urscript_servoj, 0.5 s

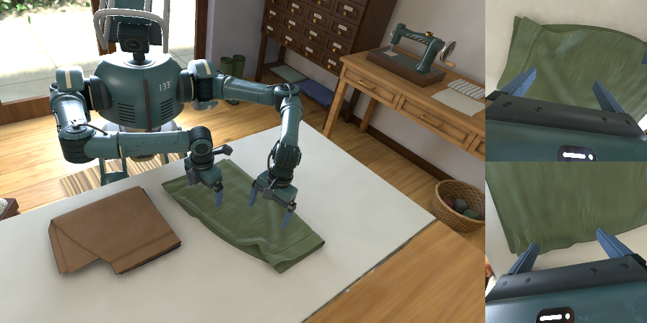R joints 97 -2 -89 78 -80 86 -36, 421 115 881, -4 12 -99, 90 44 1, 110. L joints 105 43 -104 76 -75 83 -31, 558 266 886, 5 -11 -99, -88 -47 1, 110. Torso joints 262. Base. Camera 1127 -136 1639, -68 35 -64, 37 92 12
servoj([1.6873, -0.0268, -1.5542, 1.3655, -1.3987, 1.4997, -0.6346]) # right
rq_move(0) # right
servoj([1.8351, 0.7545, -1.8238, 1.3275, -1.3020, 1.4556, -0.5344]) # left
rq_move(0) # left
set_torso([0.262])
set_base([0.000, 0.000, 0.0000])

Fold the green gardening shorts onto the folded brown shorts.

servoj([1.6636, -0.0249, -1.5289, 1.2505, -1.3849, 1.4656, -0.6290]) # right
rq_move(30) # right
servoj([1.8596, 1.0540, -1.7875, 1.6115, -1.2962, 1.4517, -0.6705]) # left
rq_move(30) # left
